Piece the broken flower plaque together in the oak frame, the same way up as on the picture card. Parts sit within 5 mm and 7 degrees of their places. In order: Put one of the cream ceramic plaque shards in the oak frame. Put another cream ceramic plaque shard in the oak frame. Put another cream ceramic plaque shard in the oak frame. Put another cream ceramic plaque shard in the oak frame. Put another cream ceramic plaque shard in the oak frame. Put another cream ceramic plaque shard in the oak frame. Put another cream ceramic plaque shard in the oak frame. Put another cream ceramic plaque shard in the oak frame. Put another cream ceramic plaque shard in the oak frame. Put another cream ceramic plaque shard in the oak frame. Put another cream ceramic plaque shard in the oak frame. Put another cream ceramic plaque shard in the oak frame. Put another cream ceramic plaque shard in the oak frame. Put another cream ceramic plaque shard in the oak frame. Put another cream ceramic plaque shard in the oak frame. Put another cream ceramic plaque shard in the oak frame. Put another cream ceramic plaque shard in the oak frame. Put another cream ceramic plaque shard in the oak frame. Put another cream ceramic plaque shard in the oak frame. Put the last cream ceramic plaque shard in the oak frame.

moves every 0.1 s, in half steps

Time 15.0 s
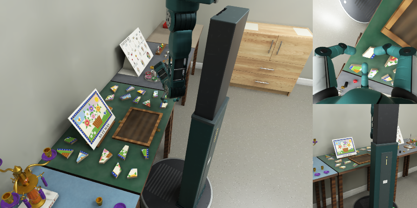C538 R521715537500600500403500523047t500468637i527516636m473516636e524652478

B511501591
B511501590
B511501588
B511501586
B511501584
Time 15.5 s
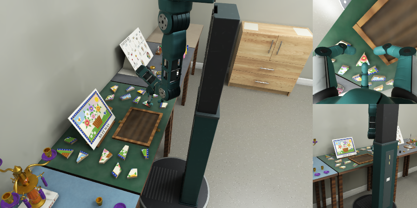C538 R496715529500600500400500492047t500468637i527516636m473516636e517652475

B511501582
B510501578
B509501575
B509501570
B509501567
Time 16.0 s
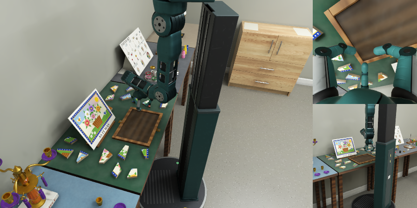C538 R477715517500600500406500466047t500468637i527516636m473516636e512652470

B508501562
B507501557
B506501552
B506501547
B505501541
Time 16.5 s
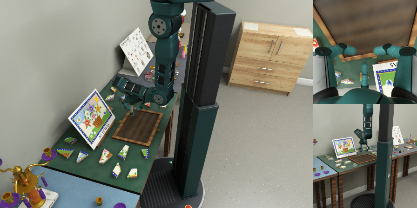C538 R466715505500600500414500448047t500468637i527516636m473516636e509652466

B504501535
B503501529
R501500503 B503501523
R501500503500502500500 B502501516
B501501510
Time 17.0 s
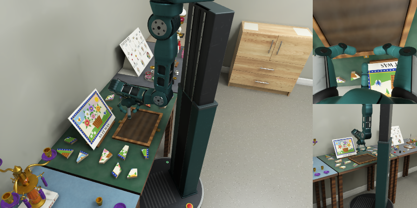C538 R462715500500600500419500442047t500468637i527516636m473516636e508652463

hold
hold
hold
R500498500t500497503i503502505m496502505
R499494502t500493508i506503508m494503508
R492488512500494500500
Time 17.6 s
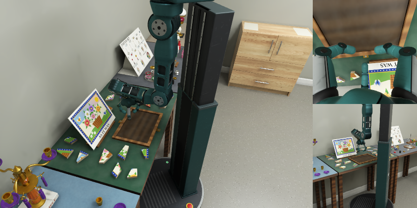C538 R462715499500600500419500441054t500465640i530518641m469518641e508652463

R483480525500484500500
R465472552501468503500t500497502
R450464573502454505500t500500501
R439460590501446507500t500501499
R434462595501442507500
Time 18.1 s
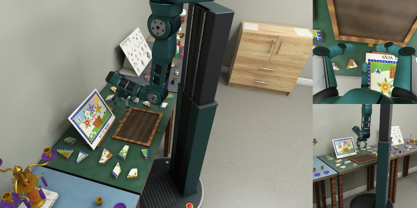C538 R452707513497600500440498420060t500461645i533519644m467519644e500652467

R433466596500440509500t500500499
R435468597502440510500
R435470597499440511500
R433472598497440510500
R432476600496438512500
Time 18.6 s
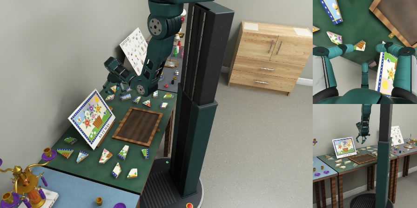C538 R435699538491599495489494401060t500462644i533519644m467519644e487648481

R433480598496440512500
R439484590495446511500
R447488579494452508500
R461494554495466506500
R476500530497480505500
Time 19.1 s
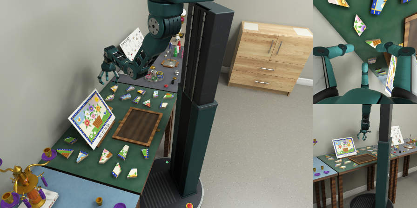C538 R420695560488598485533489406060t500462644i533519644m467519644e475637501

R490502511498490504500
hold
hold
R499500497
hold
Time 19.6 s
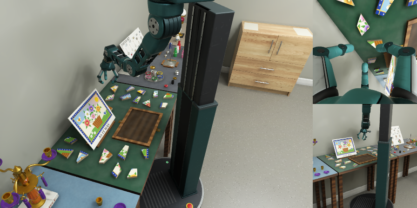C538 R419696561487598483537489408060t500462644i533519644m467519644e475635503

hold
hold
R499500497
hold
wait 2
R500498500
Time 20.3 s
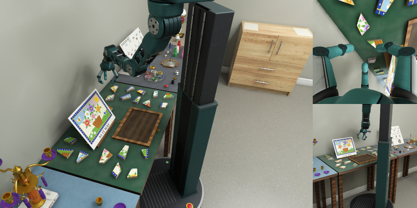C538 R419696561487598483537489408060t500462644i533519644m467519644e475635503

R500492500t500498504i502501504m498501504
R499478497t500492508i507504508m493504508
R499462488
R494436463
R490420435500498500500
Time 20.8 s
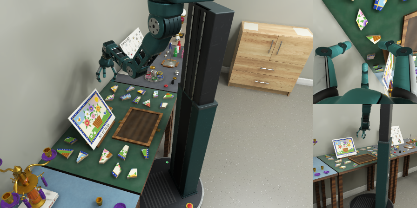C538 R418686556487598484537490408077t500453652i540523652m460523652e475636501

R482422406
R479438386
R476454374499498497500
R474466370
R470476368496498498500
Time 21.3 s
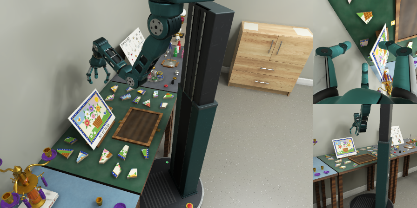C538 R412672527488598484539490408077t500453652i540523652m460523652e475642487

R468484368496498498500
R467490369496498498500
R467494369
R465498370498498499500
R463502369498498499500
